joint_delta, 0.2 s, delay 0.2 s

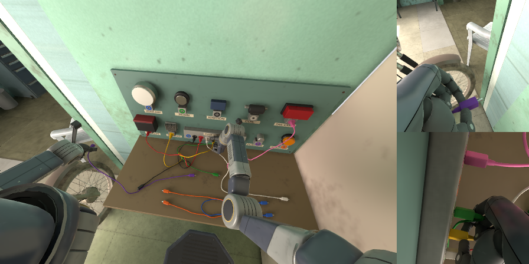R joints -34 39 36 57 -6 -75 119, 604 11 94, 43 74 -52, -18 -50 -85, 0, tips 15 37 105, 18 58 109, 7 45 63, -10 43 56, -22 42 51. L joints 99 80 -115 95 31 -48 129, 414 575 178, 52 -9 -85, 0 -100 10, 3, tips 19 -33 108, 18 -55 109, 7 -45 63, -10 -44 55, -22 -42 50. Torso joints 739. Base. Camera 110 15 757, 64 9 -76, 15 -99 0

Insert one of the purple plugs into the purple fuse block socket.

R496480507535514487489525t502482501i498519498m499499511r500497509l501498507 L579503428653373442602497t501483491i504517488m500500500r500500499l500500500 B500500500
